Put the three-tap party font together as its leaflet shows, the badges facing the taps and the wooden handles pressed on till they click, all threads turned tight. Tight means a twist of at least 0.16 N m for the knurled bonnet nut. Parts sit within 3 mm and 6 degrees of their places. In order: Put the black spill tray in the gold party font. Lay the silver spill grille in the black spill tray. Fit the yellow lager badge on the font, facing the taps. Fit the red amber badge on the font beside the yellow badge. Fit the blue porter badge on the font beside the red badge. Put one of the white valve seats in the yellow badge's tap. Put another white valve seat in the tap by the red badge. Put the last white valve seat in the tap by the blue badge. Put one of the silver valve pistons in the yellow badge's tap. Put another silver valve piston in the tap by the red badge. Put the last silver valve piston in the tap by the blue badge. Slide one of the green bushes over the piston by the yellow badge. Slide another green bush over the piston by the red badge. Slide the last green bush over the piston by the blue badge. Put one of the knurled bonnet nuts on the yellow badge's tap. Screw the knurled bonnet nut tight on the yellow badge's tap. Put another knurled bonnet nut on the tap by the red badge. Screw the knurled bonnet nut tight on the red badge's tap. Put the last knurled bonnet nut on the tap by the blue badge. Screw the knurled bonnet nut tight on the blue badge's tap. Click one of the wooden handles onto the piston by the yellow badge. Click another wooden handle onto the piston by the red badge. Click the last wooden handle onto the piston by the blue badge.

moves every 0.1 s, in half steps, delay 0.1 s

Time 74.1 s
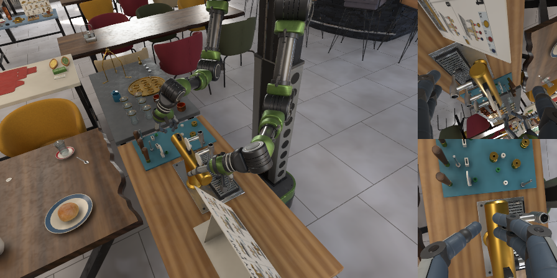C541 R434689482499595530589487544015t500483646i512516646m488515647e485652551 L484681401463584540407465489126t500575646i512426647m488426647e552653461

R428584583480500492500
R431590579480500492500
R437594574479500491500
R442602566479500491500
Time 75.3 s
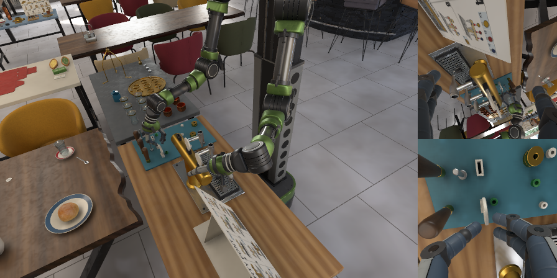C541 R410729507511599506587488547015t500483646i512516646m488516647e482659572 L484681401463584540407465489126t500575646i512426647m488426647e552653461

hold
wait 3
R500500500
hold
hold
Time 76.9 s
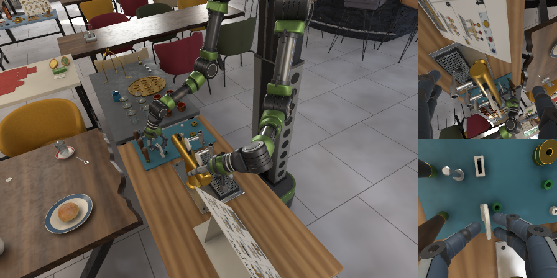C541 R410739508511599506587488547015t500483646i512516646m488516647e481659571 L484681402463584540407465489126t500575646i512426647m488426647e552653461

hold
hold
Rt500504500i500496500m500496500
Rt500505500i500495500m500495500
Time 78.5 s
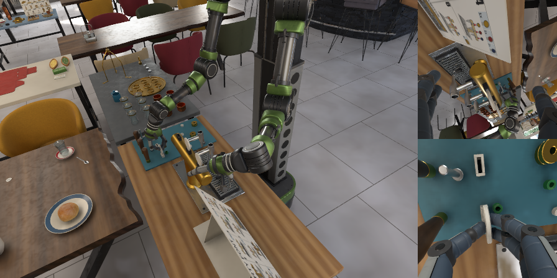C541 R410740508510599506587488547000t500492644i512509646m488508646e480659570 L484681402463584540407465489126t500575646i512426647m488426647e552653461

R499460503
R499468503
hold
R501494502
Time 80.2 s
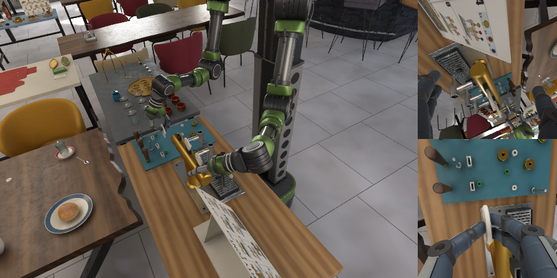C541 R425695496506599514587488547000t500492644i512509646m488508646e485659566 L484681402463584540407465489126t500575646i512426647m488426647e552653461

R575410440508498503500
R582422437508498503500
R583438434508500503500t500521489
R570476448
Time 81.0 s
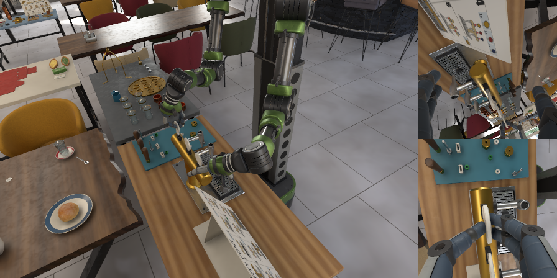C541 R446681479503598521587487547000t500492644i512509646m488508646e488654552 L484681401463584540407465489126t500575646i512426647m488426647e552653461

R499500503500500500500
hold
hold
R500504504502500499500
R500508504
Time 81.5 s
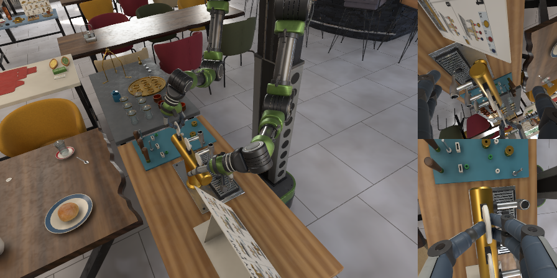C541 R446682479503598521587487547000t500492644i512509646m488508646e489653552 L484681401463584540407465489126t500575646i512426647m488426647e552653461

R500510504
R500510504
R501508502497502499500
R503504501495502498500
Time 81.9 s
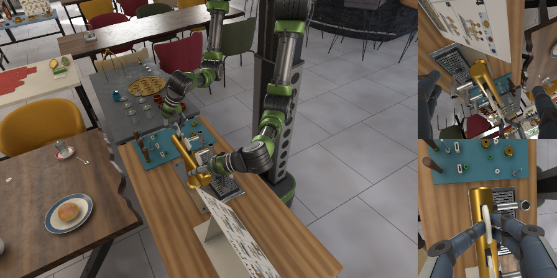C541 R446683479503597522587486547000t500492644i512509646m488508646e489654552 L484681401463584540407465489126t500575646i512426647m488426647e552653461

R499504507487500493500
R496504513481500490500
R496504513481500490500
hold
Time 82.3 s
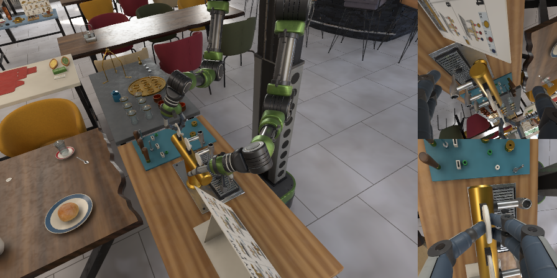C541 R446684479506598518587486547000t500492644i512509646m488508646e488655555 L484681401463584540407465489126t500575646i512426647m488426647e552653461

R500500504
hold
hold
R498504505495500498500
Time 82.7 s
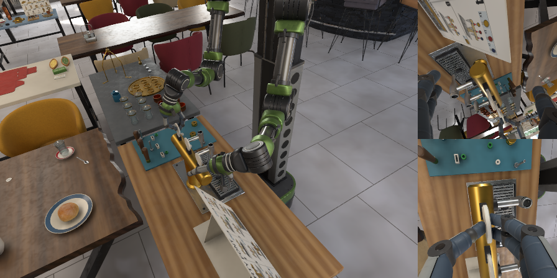C541 R445685480509599511587486548000t500492644i512509646m488508646e488656557 L484681402463584540407465489126t500575646i512426647m488426647e552653461

R497512511491500496500
R497516511491500496500
R497516508494500497500
R500510504t500520489i500481491m500480489
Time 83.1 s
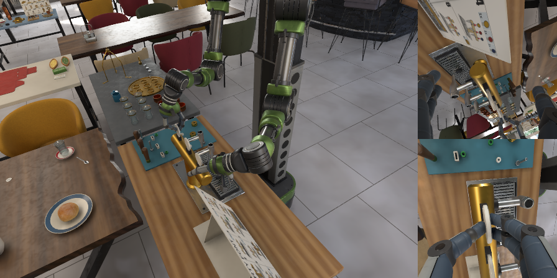C541 R445686481511599508587487548000t500492644i512509646m488508646e489657559 L484681401463584540407465489126t500575646i512426647m488426647e552653461

hold
hold
hold
hold
Rt500511495i500490496m500490495
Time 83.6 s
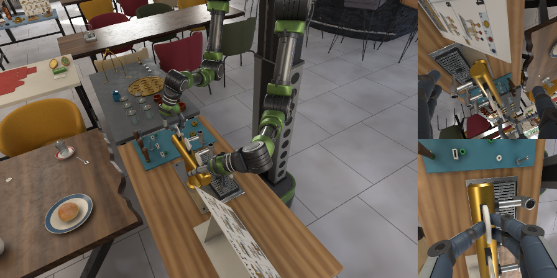C541 R445688481511599507587487548000t500491644i512509646m488508646e489657560 L484681401463584540407465489126t500575646i512426647m488426647e552653461

Rt500501500i500499500m500499500
Rt500499500i500501500m500501500
Rt500497500i500503500m500502500
Rt500497500i500503500m500503500
Rt500492500i500508500m500508500
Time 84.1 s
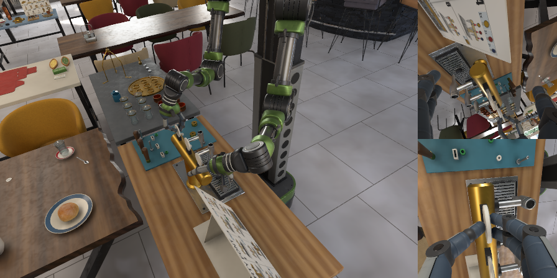C541 R445688481511599507587487548005t500489645i512511646m488510647e489657560 L484681401463584540407465489126t500575646i512426647m488426647e552653461

R500500504m500508500
Ri500505500m500506500
hold
hold
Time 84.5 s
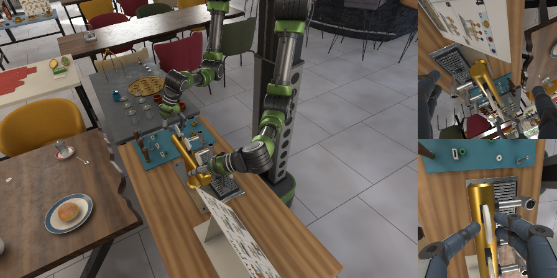C541 R445688481512599507587487548019t500481645i512518646m488518647e489657560 L484681401463584540407465489126t500575646i512426647m488426647e552653461

R501486502
R501464502t500499500
R502446517500502500500
R504442546499506503500
R505470574497510504500
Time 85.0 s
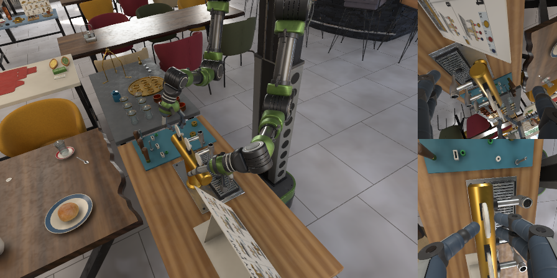C541 R445685481512599507587487548020t500481645i512518647m488519647e488657559 L484681401463584540407465489126t500575646i512426647m488426647e552653461

R507516596498512505500
R509562604498512505500
R510590601498514505500
R509604595498514505500
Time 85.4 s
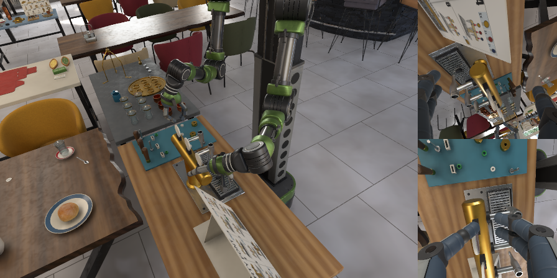C541 R446682492509599505589489544021t500480645i512518647m488519647e493661570 L484681401463584540407465489126t500575646i512426647m488426647e552653461

R507610587498514505500
R508616579498514505500
R509620572497514506500
R507624566497514508500
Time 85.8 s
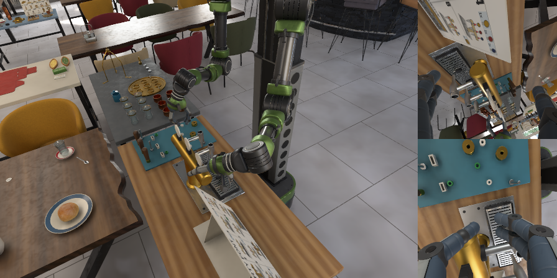C541 R447702509507600503593493535021t500480645i512518647m488519647e501664588 L484681402463584540407465489126t500575646i512426647m488426647e552653461

R506628560497514508500
R506632551499514507500
R505634540497514506500
R504624529498510505500
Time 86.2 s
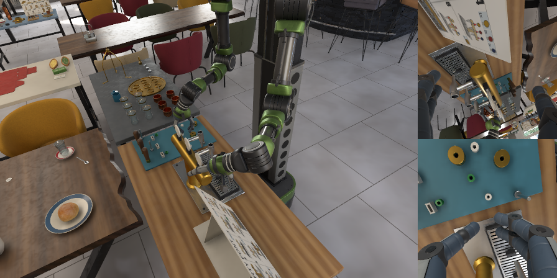C541 R448723519503600502596497527021t500480645i512518647m488519647e507664598 L484681402463584540407465489126t500575646i512426647m488426647e552653461

R503604519497508504500
R501572511
R503538505
hold
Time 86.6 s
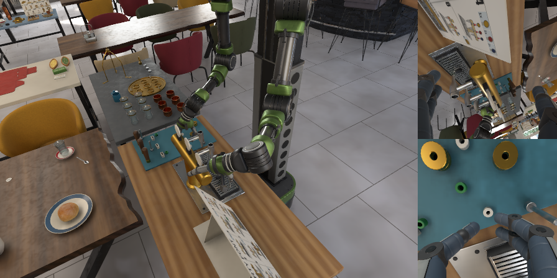C541 R448742523501600501597499522021t500480645i512518647m488519647e507664599 L484681402463584540407465489126t500575646i512426647m488426647e552653461

hold
hold
hold
R499510503
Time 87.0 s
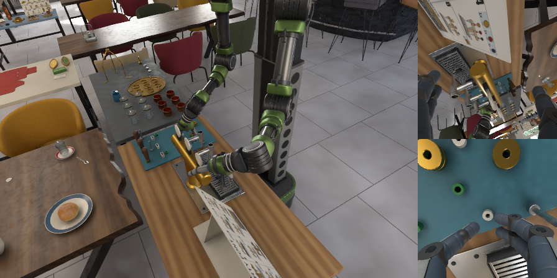C541 R448744523501600501598499522021t500480645i512518647m488519647e507664598 L484681402463584540407465489126t500575646i512426647m488426647e552653461

R499522503
R498536501498500501500
R499542503
R499536503
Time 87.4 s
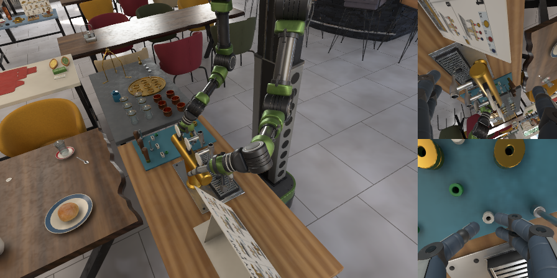C541 R448748523501600500598499522021t500480645i512518647m488519647e507664598 L484681402463584540407465489126t500575646i512426647m488426647e552653461

R500526504
R501514502
hold
hold
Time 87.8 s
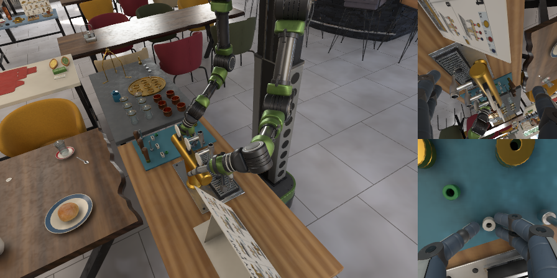C541 R448752523500600500598500522021t500480645i512518647m488519647e506664596 L484681402463584540407465489126t500575646i512426647m488426647e552653461

hold
Rt500503500i500496500m500496500
Rt500504500i500495500m500495500
R499500503m500495500
Rt500504501i500495500m500495500
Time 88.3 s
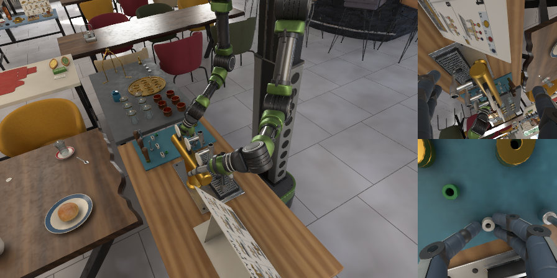C541 R448753523500600500598500522014t500483645i512515647m488515647e506664596 L484681402463584540407465489126t500575646i512426647m488426647e552653461

Rt500504500i500495500m500495500
R501500502t500499500i500499500m500495500
Rt500503499i500498499m500498499
Rt500504498i500497498m500498498
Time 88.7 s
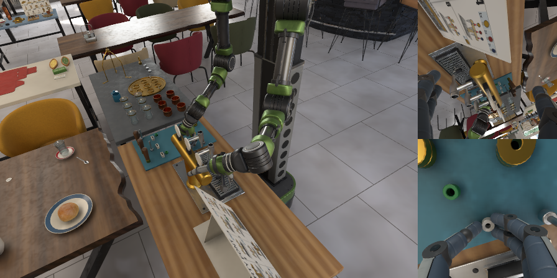C541 R448752523500600500598500522012t500484646i512513647m488512647e506664596 L484681402463584540407465489126t500575646i512426647m488426647e552653461

Rt500506498
Rt500505499i500497499m500498499
R501498502t500504499
R501492502
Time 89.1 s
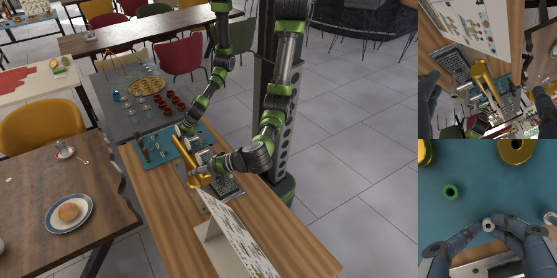C541 R448753523500600500598500522010t500485645i512513647m488512646e506664596 L484681402463584540407465489126t500575646i512426647m488426647e552653461

R501482502m500497499
R501474502
R501468502
R502476504i500496499
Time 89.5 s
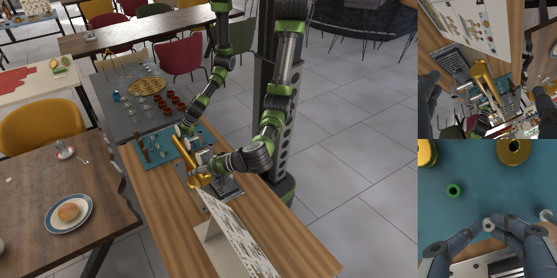C541 R448750523500600500598500522010t500485645i512513647m488512646e506664597 L484681402463584540407465489126t500575646i512426647m488426647e552653461

hold
hold
hold
hold
R500466500500494500500
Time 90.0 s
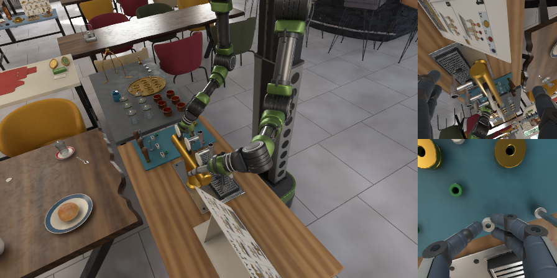C541 R448747523500600500598500522010t500485645i512513647m488512646e507664598 L484681402463584540407465489126t500575646i512426647m488426647e552653461

R503430496501490502500
R505396493501484502500
R510378485499482503500
R517372477498480501500
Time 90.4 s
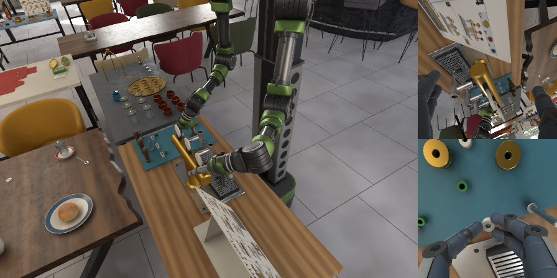C541 R448738522500600500596500527010t500485645i512513647m488512646e508664600 L484681402463584540407465489126t500575646i512426647m488426647e552653461

R523370466498480501500
R530376455500480500500
R537382442501482502500
R543390432501482502500
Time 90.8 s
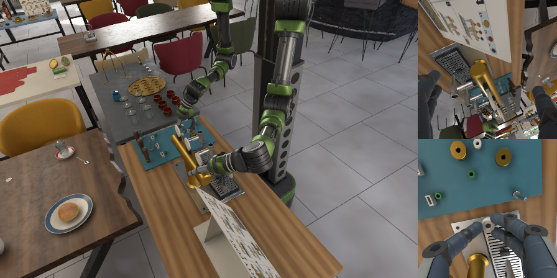C541 R452717517499600499593502537010t500485645i512513647m488512646e508664601 L484681402463584540407465489126t500575646i512426647m488426647e552653461

R550400422501480502500
R556412412500480500500
R559422406500480500500
R564434399498480501500
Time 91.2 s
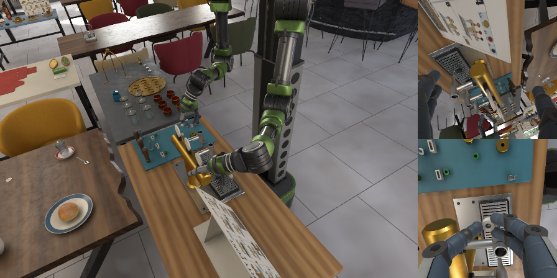C541 R459700504497600500588503548010t500485645i512513647m488512646e504664592 L484681402463584540407465489126t500575646i512426647m488426647e552653461

R567446395498480501500
R570460391498480501500
R570470389500482500500
R572482388500482500500
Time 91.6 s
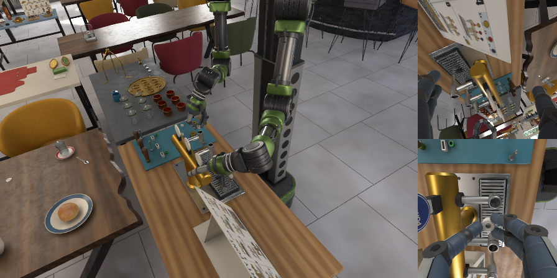C541 R470690486496600499582504558010t500485645i512513647m488512646e501663578 L484681401463584540407465489126t500575646i512426647m488426647e552653461

R571492386498480501500
R571504386498480501500
R570514389498480501500
R570530391498482501500
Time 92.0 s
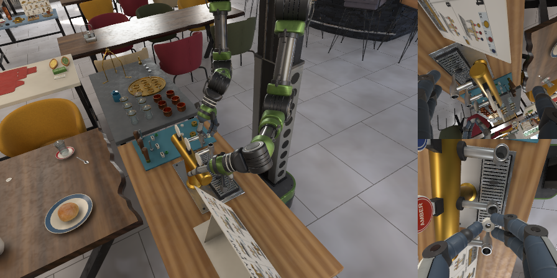C541 R482688466495600499575504566010t500485645i512513647m488512646e502659561 L484681401463584540407465489126t500575646i512426647m488426647e552653461

R564544399498482501500
R550554424
R533554451
R516540478
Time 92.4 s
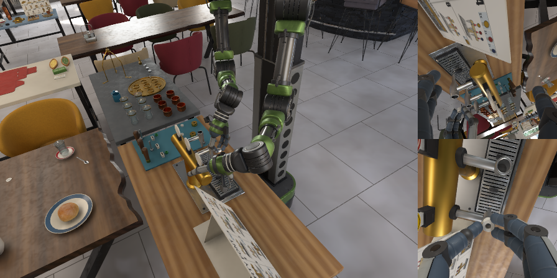C541 R493695449495600499568504573010t500485645i512513647m488512646e505653548 L484681401463584540407465489126t500575646i512426647m488426647e552653461

hold
hold
hold
R501500502498500501500
